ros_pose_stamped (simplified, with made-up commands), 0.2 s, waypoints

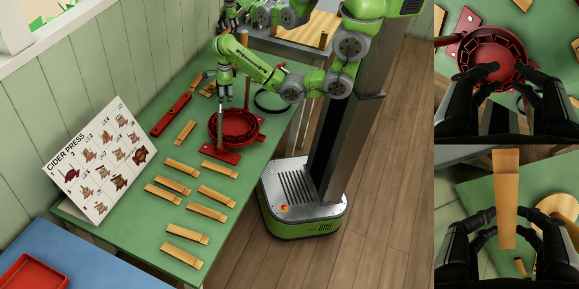R 316 -677 128, 0 0 -100, -66 75 0, 27, tips 18 -21 146, 18 22 146, -18 22 146, -18 -21 146. L 456 -40 194, 0 0 -100, 0 -100 0, 21, tips 18 19 147, 18 -18 146, -18 -18 146, -18 18 146. Base. Camera 689 1178 1228, -11 -67 -73, -99 16 0
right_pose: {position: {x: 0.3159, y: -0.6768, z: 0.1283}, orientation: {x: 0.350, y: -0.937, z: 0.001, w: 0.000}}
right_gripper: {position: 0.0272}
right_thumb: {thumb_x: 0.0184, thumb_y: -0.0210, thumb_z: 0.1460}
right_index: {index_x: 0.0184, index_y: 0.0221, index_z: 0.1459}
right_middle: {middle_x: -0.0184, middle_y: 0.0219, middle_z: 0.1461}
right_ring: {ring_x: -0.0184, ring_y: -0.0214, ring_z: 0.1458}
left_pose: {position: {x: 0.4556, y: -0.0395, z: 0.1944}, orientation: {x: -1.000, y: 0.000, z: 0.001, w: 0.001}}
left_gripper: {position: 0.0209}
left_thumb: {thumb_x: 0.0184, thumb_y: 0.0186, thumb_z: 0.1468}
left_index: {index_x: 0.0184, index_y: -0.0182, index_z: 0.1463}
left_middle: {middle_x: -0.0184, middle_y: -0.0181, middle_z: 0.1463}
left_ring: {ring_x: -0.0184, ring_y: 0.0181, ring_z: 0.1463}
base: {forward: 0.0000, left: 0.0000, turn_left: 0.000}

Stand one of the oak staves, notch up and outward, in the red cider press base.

right_pose: {position: {x: 0.3161, y: -0.6769, z: 0.1506}, orientation: {x: 0.350, y: -0.937, z: 0.001, w: 0.000}}
right_gripper: {position: 0.0123}
right_thumb: {thumb_x: 0.0184, thumb_y: -0.0122, thumb_z: 0.1432}
right_index: {index_x: 0.0184, index_y: 0.0094, index_z: 0.1422}
right_middle: {middle_x: -0.0184, middle_y: 0.0093, middle_z: 0.1422}
right_ring: {ring_x: -0.0184, ring_y: -0.0098, ring_z: 0.1421}
left_pose: {position: {x: 0.4557, y: -0.0401, z: 0.2160}, orientation: {x: -1.000, y: 0.000, z: 0.000, w: 0.000}}
left_thumb: {thumb_x: 0.0184, thumb_y: 0.0189, thumb_z: 0.1462}
left_index: {index_x: 0.0184, index_y: -0.0185, index_z: 0.1461}
left_middle: {middle_x: -0.0184, middle_y: -0.0185, middle_z: 0.1464}
left_ring: {ring_x: -0.0184, ring_y: 0.0185, ring_z: 0.1464}
base: {forward: 0.0000, left: 0.0002, turn_left: 0.000}
